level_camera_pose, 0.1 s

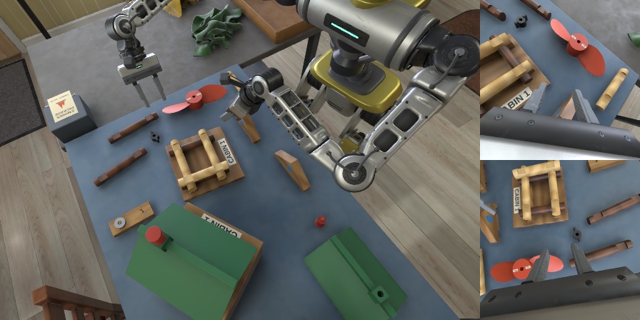R -286 656 575, 24 87 -44, -88 0 -48, 42. L -62 688 552, -52 81 27, 46 0 89, 52. Base. Camera 771, -4 88 48, 100 4 0
R428664394524587456412500452042 L484672388448581527546500589052 B500500500

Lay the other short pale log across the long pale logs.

L489674402454580539564500577052
